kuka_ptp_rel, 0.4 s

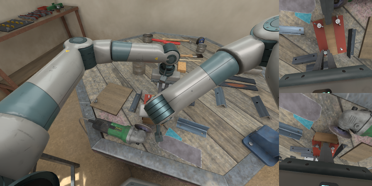R joints 102 6 -117 133 -125 81 -50, 474 12 76, 49 4 -87, -7 100 1, 0. L joints 87 13 -93 91 -93 86 -102, 600 -15 79, 0 0 -100, -1 100 0, 14. Torso joints 609. Base. Head 11 47. Camera 132 16 595, 67 13 -73, 20 -98 0

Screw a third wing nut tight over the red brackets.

L: PTP_REL {A1 0.08, A2 0.05, A3 -0.11, A4 -0.01, A5 0.26, A6 -0.08, A7 -19.73}
L: GRIP(0.0)
